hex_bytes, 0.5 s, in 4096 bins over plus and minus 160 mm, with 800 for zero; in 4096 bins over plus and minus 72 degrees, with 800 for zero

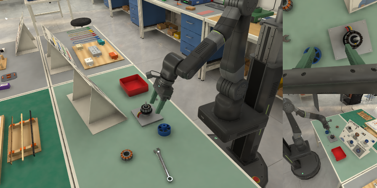R 21 641 831, -39 91 -11, -27 0 96, 72. Camera 749, -4 56 82, 100 7 0

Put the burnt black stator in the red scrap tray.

883B2E93F7A37FE8C3596
